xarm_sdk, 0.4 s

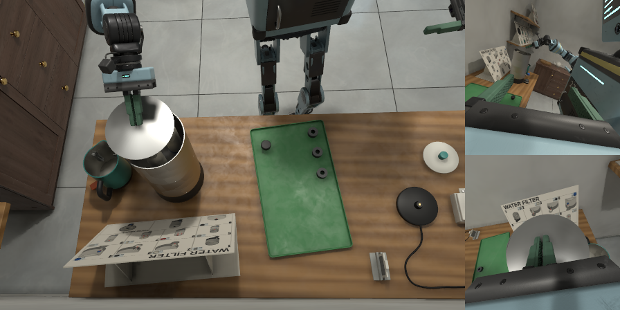R 434 -537 391, 78 -10 -61, -12 -99 1, 5. L 324 181 469, -7 -99 -9, -99 6 12, 110. Base. Camera 869 -331 1148, -37 1 -93, 18 98 -6
right.set_servo_cartesian([434.3, -537.2, 391.5, 179.5, -52.2, -6.3])
right.set_gripper_position(35)
left.set_servo_cartesian([324.2, 181.1, 469.1, 126.0, -81.1, -39.8])
left.set_gripper_position(850)
base.move(0.0, 0.0, 0.0)

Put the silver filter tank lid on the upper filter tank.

right.set_servo_cartesian([455.0, -515.7, 375.2, 179.3, -51.5, -6.2])
right.set_gripper_position(0)
left.set_servo_cartesian([323.9, 181.1, 469.3, 125.9, -81.2, -39.7])
base.move(-0.1, 0.0, 0.0)
